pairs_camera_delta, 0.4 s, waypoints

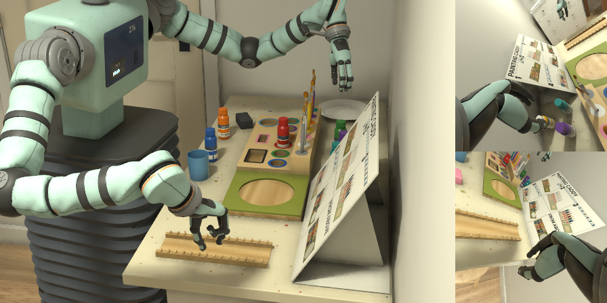R -31 172 1153, 4 90 44, 87 -25 44, 12, tips 13 22 104, 13 56 106, 5 36 62. L 289 -175 1574, 3 90 44, -25 -42 87, 38, tips 13 -14 105, 18 -65 105, 4 -65 105. Base. Camera 780, -3 -90 -44

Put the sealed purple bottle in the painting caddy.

R: position x=+0 y=+0 z=+0 rotation rx=+0.1 ry=+0.0 rz=+0.0 grip=-1 thumb thumb_x=+0 thumb_y=+0 thumb_z=+0 index index_x=+0 index_y=+0 index_z=+0 middle middle_x=+0 middle_y=+0 middle_z=+0 | L: position x=+24 y=+66 z=+39 rotation rx=+0.9 ry=+25.4 rz=+11.9 grip=+1 thumb thumb_x=+0 thumb_y=+0 thumb_z=+0 index index_x=+0 index_y=+0 index_z=+0 middle middle_x=+0 middle_y=+0 middle_z=+0 | base forward=+0 left=+0 turn_left=+0.0
